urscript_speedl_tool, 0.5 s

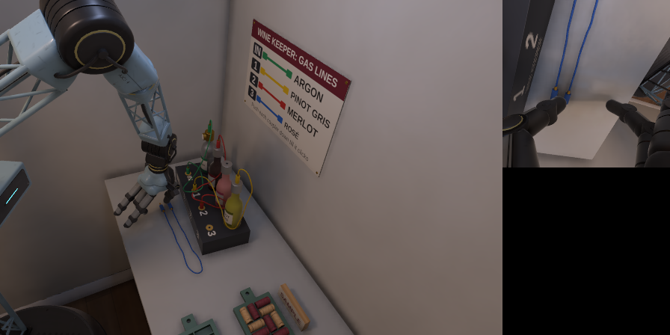R -238 865 789, -11 99 1, -69 -7 -72, 65, tips 0 -45 171, 30 124 157, 0 43 174, -30 125 157. Base. Camera 942, 7 64 77, 99 -12 0

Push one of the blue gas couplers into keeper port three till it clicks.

speedl(in_tool([0.005, -0.002, 0.027, -0.01, 0.02, -0.04]), a=5)
rq_move(145)
set_thumb([0.000, 0.000, 0.000])
set_index([0.000, 0.000, 0.000])
set_middle([0.000, 0.000, 0.000])
set_ring([0.000, 0.000, 0.000])
set_base([0.000, 0.000, 0.000])
